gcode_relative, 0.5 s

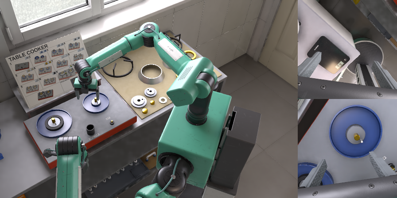R 649 -183 159, 1 -1 -100, -95 -32 -1, 92. L 406 311 322, 0 0 -100, 0 -100 0, 110. Base. Camera -18 764 1428, 22 -63 -75, -93 -36 3

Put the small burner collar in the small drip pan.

T1 G91 G1 X-68.5 Y-97.5 Z-0.9 A0.0 B0.1 C-3.7 S92.4
T2 G91 G1 X-0.3 Y-0.7 Z0.3
